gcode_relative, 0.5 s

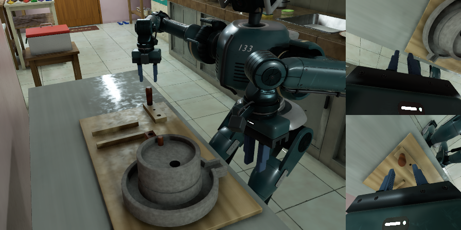R 287 -308 158, 0 1 -100, -77 63 0, 48. L 412 397 225, -1 1 -100, 2 -100 -1, 23. Base. Camera 840 755 637, -47 -74 -48, -84 54 -3

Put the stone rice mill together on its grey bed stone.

T1 G91 G1 X-0.9 Y-2.8 Z-12.1
